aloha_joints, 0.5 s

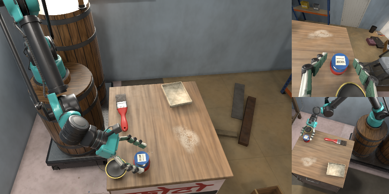R joints -24 37 140 51 62 111, 816 423 52, 15 81 -56, 98 -19 0, 86. Camera 1201 403 754, -70 7 -71, 10 99 0
[-0.422, 0.639, 2.438, 0.882, 1.078, 1.946, 0.74]

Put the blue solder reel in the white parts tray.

[-0.423, 0.632, 2.436, 0.880, 1.073, 1.941, 0.40]
